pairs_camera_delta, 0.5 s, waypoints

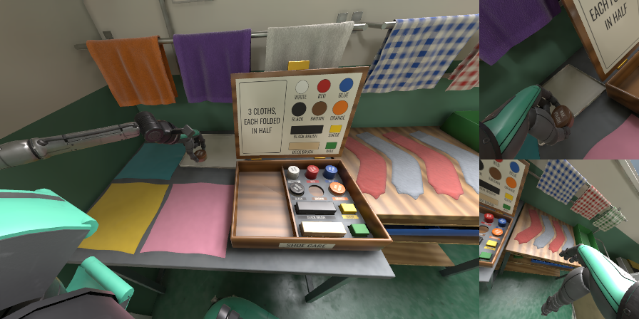R 498 50 127, 6 74 67, 43 -63 65, 96, tips 15 -12 123, 21 106 124, 4 106 125, -13 107 122, -28 104 102. L -152 -22 611, 20 70 69, -31 71 -64, 27, tips 15 -18 124, 15 -74 125, 6 -45 63, -10 -42 56, -22 -42 51. Base. Head 26 35. Camera 491, -6 -74 -67

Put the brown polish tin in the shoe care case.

R: position x=+0 y=-1 z=+0 | L: position x=+40 y=+31 z=-55 rotation rx=-0.3 ry=+0.5 rz=+0.4 grip=-16 thumb thumb_x=+2 thumb_y=-21 thumb_z=-4 index index_x=+3 index_y=+20 index_z=-4 middle middle_x=+0 middle_y=+1 middle_z=+0 ring ring_x=+0 ring_y=+0 ring_z=+0 little little_x=+1 little_y=+1 little_z=+1 | base forward=+0 left=+0 turn_left=+0.0 | head pan=-0.7 tilt=-0.2
